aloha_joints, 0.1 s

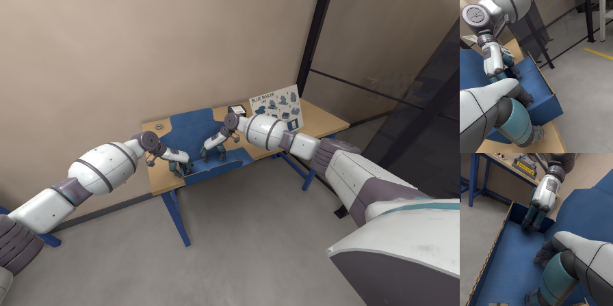R joints 65 42 -61 73 94 -61 -53, 758 -235 23, 0 1 -100, 34 94 0, 62, tips 21 17 153, 30 100 155, 6 99 155. L joints 73 22 -75 72 90 -62 -48, 723 -51 25, 0 5 -100, -2 100 5, 14, tips 21 -41 153, 30 -75 155, 6 -76 154. Torso joints 557. Base. Head -25 42. Camera 115 -34 664, 68 -31 -67, -42 -91 0
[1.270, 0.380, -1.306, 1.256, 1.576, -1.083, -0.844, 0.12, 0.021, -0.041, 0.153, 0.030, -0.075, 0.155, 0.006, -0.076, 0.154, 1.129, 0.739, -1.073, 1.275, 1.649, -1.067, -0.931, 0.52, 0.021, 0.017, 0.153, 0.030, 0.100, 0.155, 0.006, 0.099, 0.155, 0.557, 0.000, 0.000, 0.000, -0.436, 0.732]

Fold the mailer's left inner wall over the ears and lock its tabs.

[1.271, 0.382, -1.294, 1.258, 1.584, -1.079, -0.860, 0.05, 0.021, -0.045, 0.153, 0.030, -0.071, 0.154, 0.006, -0.072, 0.154, 1.121, 0.730, -1.078, 1.256, 1.643, -1.058, -0.947, 0.40, 0.021, 0.024, 0.153, 0.029, 0.096, 0.155, 0.007, 0.101, 0.156, 0.555, 0.000, 0.000, 0.000, -0.435, 0.732]
